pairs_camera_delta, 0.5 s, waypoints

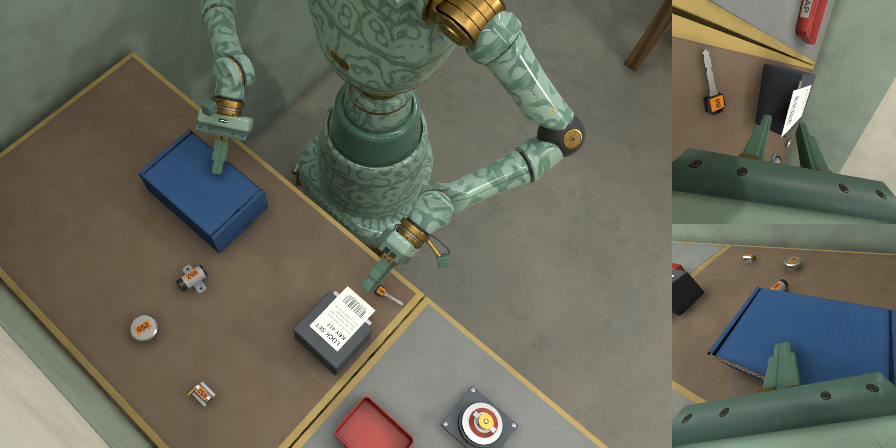R -260 -123 1396, -20 95 22, -98 -21 2, 0. L 69 124 1301, -62 77 11, -28 -9 -96, 34. Base. Camera 1324, 0 -41 -91

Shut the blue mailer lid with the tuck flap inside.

R: position x=-1 y=-15 z=-33 rotation rx=+0.1 ry=+0.0 rz=+0.0 | L: position x=-12 y=+15 z=-5 | base forward=+0 left=+0 turn_left=+0.0
